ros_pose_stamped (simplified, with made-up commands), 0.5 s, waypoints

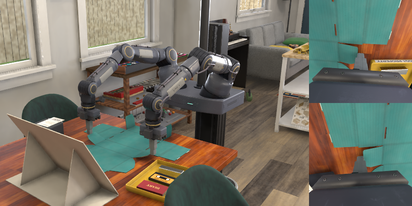R 668 -195 37, 0 -1 -100, -6 100 -1, 0. L 646 188 37, 0 1 -100, -6 100 1, 0. Base. Camera 1763 1095 734, -74 -60 -31, -63 78 0
right_pose: {position: {x: 0.6680, y: -0.1951, z: 0.0367}, orientation: {x: -0.028, y: 1.000, z: -0.003, w: 0.001}}
right_gripper: {position: 0.0000}
left_pose: {position: {x: 0.6462, y: 0.1885, z: 0.0369}, orientation: {x: -0.030, y: 1.000, z: 0.004, w: 0.002}}
left_gripper: {position: 0.0000}
base: {forward: 0.0000, left: 0.0000, turn_left: 0.000}

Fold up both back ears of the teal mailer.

right_pose: {position: {x: 0.6686, y: -0.2006, z: 0.0254}, orientation: {x: -0.029, y: 1.000, z: 0.001, w: 0.001}}
left_pose: {position: {x: 0.6456, y: 0.1935, z: 0.0259}, orientation: {x: -0.029, y: 1.000, z: 0.000, w: 0.002}}
left_gripper: {position: 0.0001}
base: {forward: -0.0002, left: 0.0000, turn_left: 0.000}
